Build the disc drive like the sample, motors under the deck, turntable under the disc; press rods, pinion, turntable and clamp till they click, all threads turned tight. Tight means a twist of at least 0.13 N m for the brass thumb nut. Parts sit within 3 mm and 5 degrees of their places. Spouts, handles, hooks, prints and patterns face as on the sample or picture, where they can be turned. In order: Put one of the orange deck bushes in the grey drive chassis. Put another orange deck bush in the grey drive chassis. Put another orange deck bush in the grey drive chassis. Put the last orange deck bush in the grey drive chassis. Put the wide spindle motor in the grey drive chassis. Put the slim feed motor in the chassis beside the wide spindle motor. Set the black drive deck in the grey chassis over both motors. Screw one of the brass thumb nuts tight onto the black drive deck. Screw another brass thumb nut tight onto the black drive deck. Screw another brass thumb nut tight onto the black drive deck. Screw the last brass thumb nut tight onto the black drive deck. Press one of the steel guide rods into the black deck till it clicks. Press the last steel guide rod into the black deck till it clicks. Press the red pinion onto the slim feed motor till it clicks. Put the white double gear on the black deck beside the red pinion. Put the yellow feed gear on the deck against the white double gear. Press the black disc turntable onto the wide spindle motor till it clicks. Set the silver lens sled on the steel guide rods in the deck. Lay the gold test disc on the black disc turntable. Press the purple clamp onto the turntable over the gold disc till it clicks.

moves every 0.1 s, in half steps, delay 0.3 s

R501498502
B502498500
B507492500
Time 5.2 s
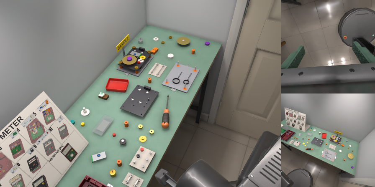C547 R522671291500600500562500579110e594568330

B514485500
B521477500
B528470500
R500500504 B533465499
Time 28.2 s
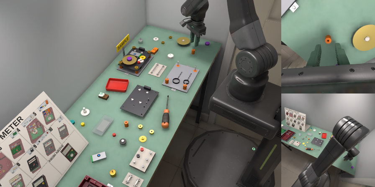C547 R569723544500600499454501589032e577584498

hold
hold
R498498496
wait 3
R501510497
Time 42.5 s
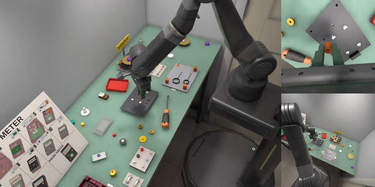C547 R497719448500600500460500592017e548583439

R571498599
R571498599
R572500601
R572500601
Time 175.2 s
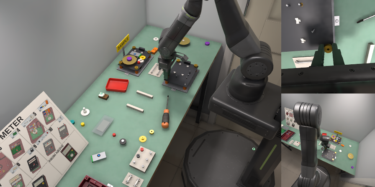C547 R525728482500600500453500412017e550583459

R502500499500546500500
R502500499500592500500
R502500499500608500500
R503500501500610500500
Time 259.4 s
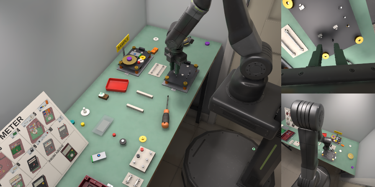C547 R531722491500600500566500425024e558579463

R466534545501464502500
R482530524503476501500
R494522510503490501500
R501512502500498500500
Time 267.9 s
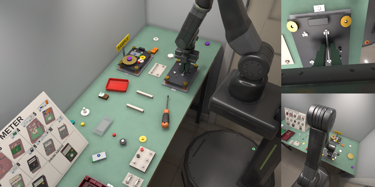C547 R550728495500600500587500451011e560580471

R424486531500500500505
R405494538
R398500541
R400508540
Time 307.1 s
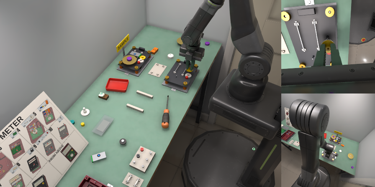C547 R556721490500600499588500452011e568574465

hold
hold
hold
hold
R499500498
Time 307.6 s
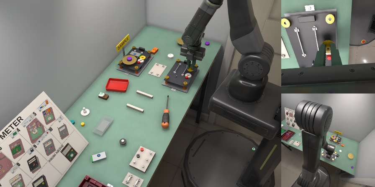C547 R556722491500600500588500452011e567575466

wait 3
R500506500
R500514500
R500516500
R502514499
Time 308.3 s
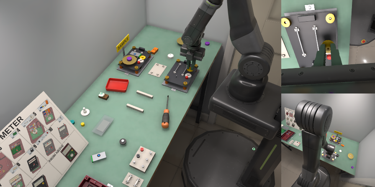C547 R556723491500600500588500452011e566576467

R502514499
R502514499
R502508499
R502502499
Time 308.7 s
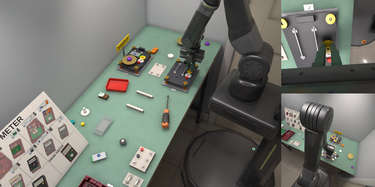C547 R556726491500600500588500452011e562578469

hold
hold
R500500500500500500510
R500500500500500500508
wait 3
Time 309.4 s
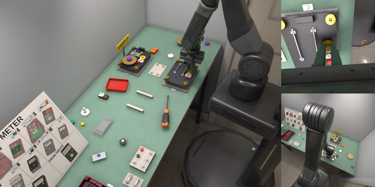C547 R556728491500600500588500452011e561579470

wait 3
R502488499
R498476496
R485474478500494500500
R468480460500484500500
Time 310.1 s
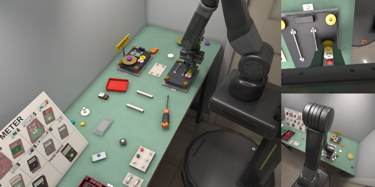C547 R556727491500600500588500452019e562578469

R447486439500470500500
R432492421500456500509
R425496411500442500500
R424498410498430501500
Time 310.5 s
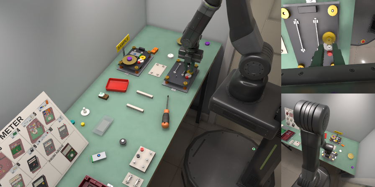C547 R551723485500600500591500460019e564575460

R424498410498424501500
R423500410498422501500
R423500410498420501500
R423500410498420501500
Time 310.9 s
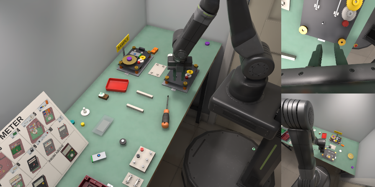C547 R534722466500600500600500505028e559576445

R424500410498420501500
R425500411498420501500
R423500412498420501500
R423500412500422500500
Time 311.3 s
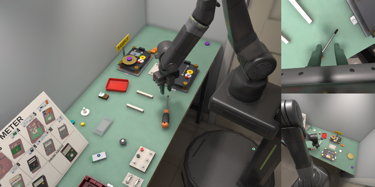C547 R517722446500600500580500561028e554580433

R425500411500422500500
R425498411498422501500
R424498414498422501500
R426500413498422501500
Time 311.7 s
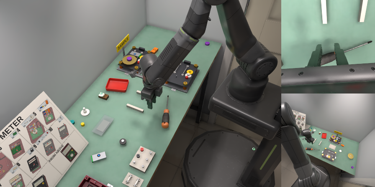C547 R500722426501600501531499595028e548585423

R429504414498428501500
R432510421498438501500
R444518438500452500500
R461524454501464502500
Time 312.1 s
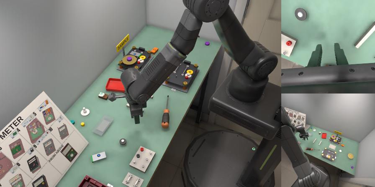C547 R483722407500600500472500596028e541594413

R478524473499480503500
R492520488498492501500
R499510498
hold
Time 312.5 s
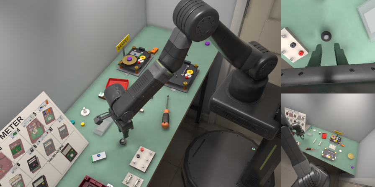C547 R472727394500600501442499581028e535602407

hold
hold
hold
hold
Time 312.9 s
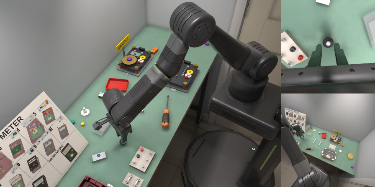C547 R471729393500600500441500581028e534604406

hold
R504498503
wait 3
R500506500
R502516499
R503524501
R503526501
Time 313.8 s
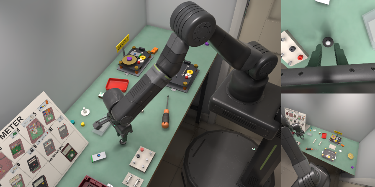C547 R471729394500600500441500581028e534604406

R501520502
R500510500
R503504501
hold
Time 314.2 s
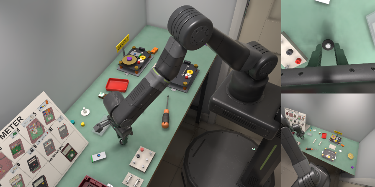C547 R471734394500600500441500581028e532607405

hold
R503498501500500500472
hold
hold
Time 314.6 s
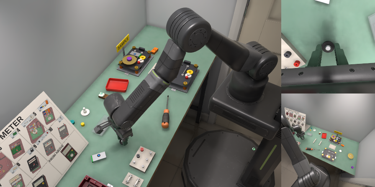C547 R471735394500600500441500581028e532607405

R500498500
hold
hold
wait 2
R503486501
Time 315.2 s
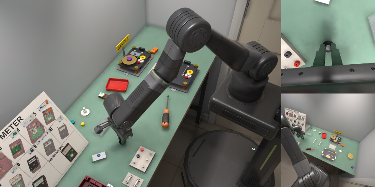C547 R471735394500600500441500581012e532607405

R504468503
R509440509
R516420521
R535420546
R552434568
R564458585
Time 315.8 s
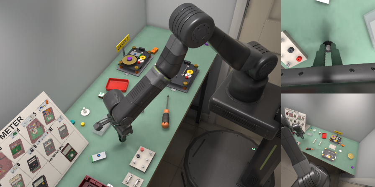C547 R472726395500600500441500580012e537599408

R568478592
R569492596
R571498595
R571500595
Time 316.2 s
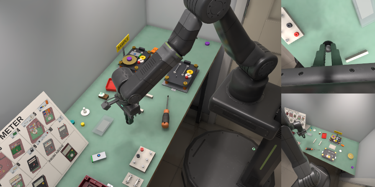C547 R484714410500600500441500580012e548586419

R571498595
R572498597
R572500597
R569500596
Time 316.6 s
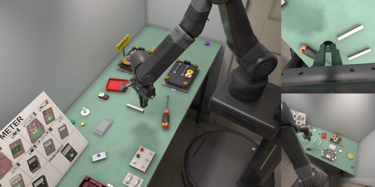C547 R499714431500600500441500580012e555580430

R569498596
R571498595
R571498595
R568502592
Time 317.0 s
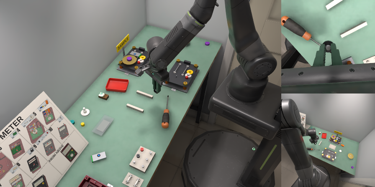C547 R514714452500600500441500581012e561575441

R563504587
R555506574
R542508557
R526510536
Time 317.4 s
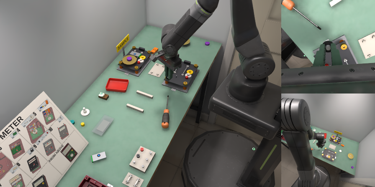C547 R529714472500600499441500581012e566573452

R514510520
R506506508
R503502501
hold
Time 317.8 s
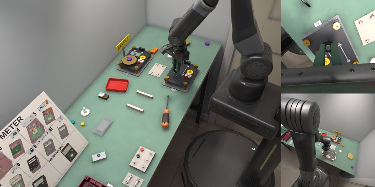C547 R537716483500600500441500580012e566574457

hold
hold
hold
hold
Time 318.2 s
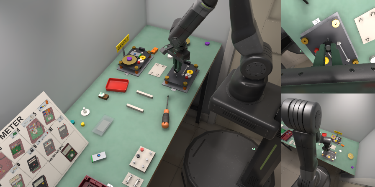C547 R538717484500600500441500581012e566574457

R500500500
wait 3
R502510499
R502520499
R502524499
R502522499
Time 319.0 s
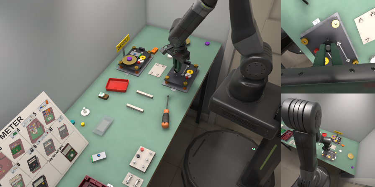C547 R538718484500600500441500581012e565574458

R502518499
R502516499
R500514500
R500512500
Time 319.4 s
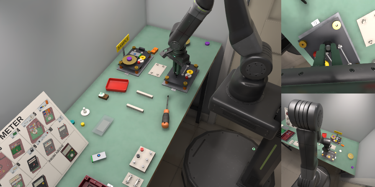C547 R538723484500600500441500581012e560577459

hold
R502502499
hold
hold
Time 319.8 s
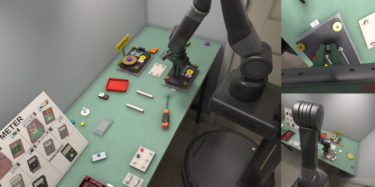C547 R538725484500600500441500581012e557579460

R500506500
R500510500
R500516500
R500520500
R500524500
R500528500
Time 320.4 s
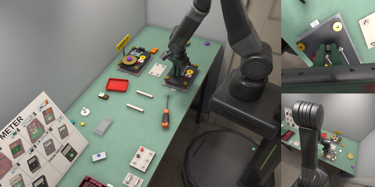C547 R538725484500600500441500581012e556579460

hold
hold
R502520499
R502514499
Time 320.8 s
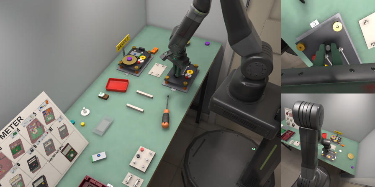C547 R538726484500600500441500580013e556580461

R502506499
R502500499
R502498499
R500496500
R500494500
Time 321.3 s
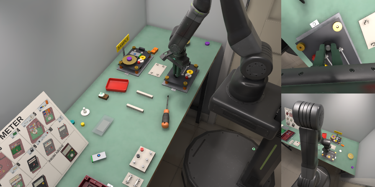C547 R538726484500600500441500580013e557579460

R502494499
hold
hold
R502498499
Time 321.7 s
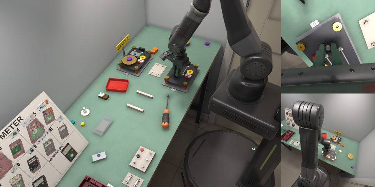C547 R538725484500600500441500581013e557579460

R502500499500500500510
R502502499500500500508
hold
hold
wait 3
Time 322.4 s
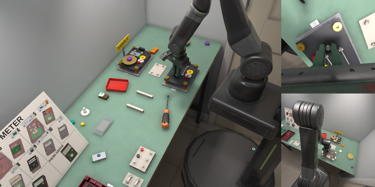C547 R538726484500600500441500581022e556579460

hold
R499486498
R495476494500498500500
R481476474500490500500
R461482450500480500500
R439488427500466500500
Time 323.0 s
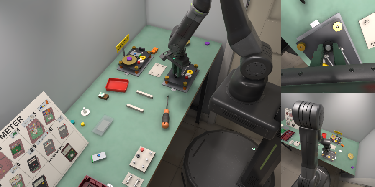C547 R537724483500600500441500580021e559578459

R428492412500454500523
R423496406498440501500
R422498404498428501500
R420500405498422501500
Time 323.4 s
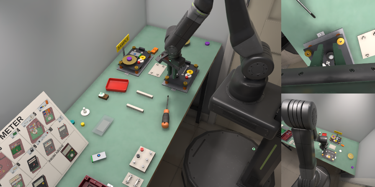C547 R527720471501600501426500567021e557577448

R420500405498420501500
R420500405498420501500
R422500404498420501500
R423500406498422501500
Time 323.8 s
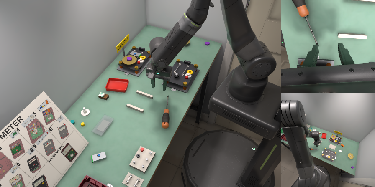C547 R509720450500600500402500519044e551581436

R423500406498422501500
R421498407498422501500
R421498407499422503500
R423500406499420503500
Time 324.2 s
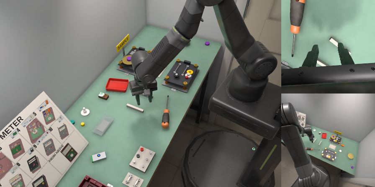C547 R491720429501600500409501460044e545587425

R423500406500420500500
R421498407500422500500
R421498407498422501500
R424502410498428501500
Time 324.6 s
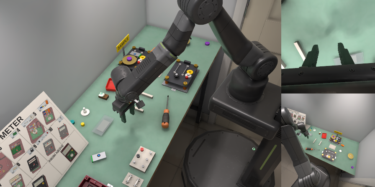C547 R474720408500600500448500414044e537597414

R429508414498438501500
R442514428498452501500
R455520446499464503500
R474520468499480503500
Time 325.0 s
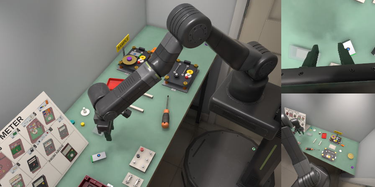C547 R456721388501600501502501400044e529611404

R489518485498492501500
R498510496
hold
hold
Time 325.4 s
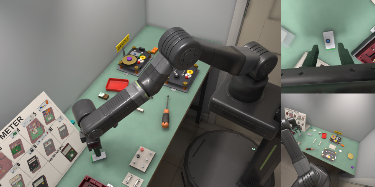C547 R447725377500600500525500403044e525621399

hold
hold
hold
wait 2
R503506501500498500500
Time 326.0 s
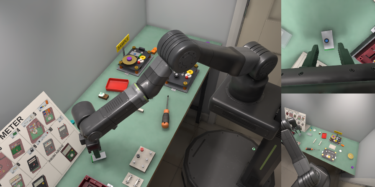C547 R447726377500600500525500403044e525621399

R503518501
R503530501500498500500
R501536502
R501536502501498502500
R503532501
R504522500
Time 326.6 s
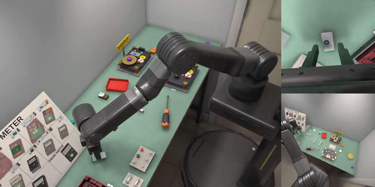C547 R447731377500600500527500404044e523625398

R503512501
R503506501
hold
hold
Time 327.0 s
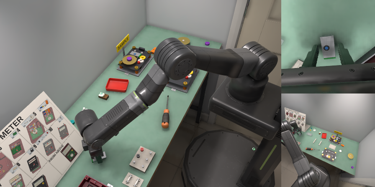C547 R447738377500600500527500404044e522628397

R500498500500500500479
hold
R503498501
hold
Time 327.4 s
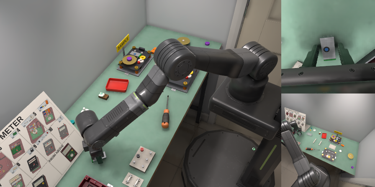C547 R447738377500600500527500404044e522628397

hold
hold
R503498501500500500493
hold
R501498502500500500504
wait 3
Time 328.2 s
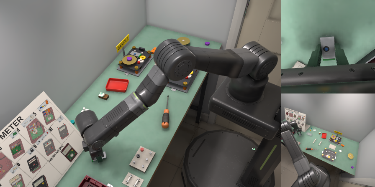C547 R447738377500600500527500404029e522628397

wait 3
R502484499
R505466502500502500500
R512440512500510500500
R523422525500520500500
R540424548500532500500
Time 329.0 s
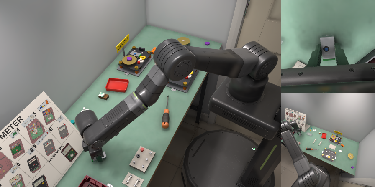C547 R447736377500600500527500404029e523626398

R556442568500546500500
R567466581500562500500
R571484586500576500500
R572494588499584498500
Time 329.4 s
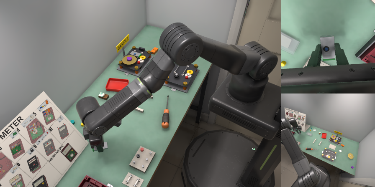C547 R453722385500600500508500400029e530609405

R572498588499590498500
R572498588502592499500
R572498588502592499500
R571498586502594499500
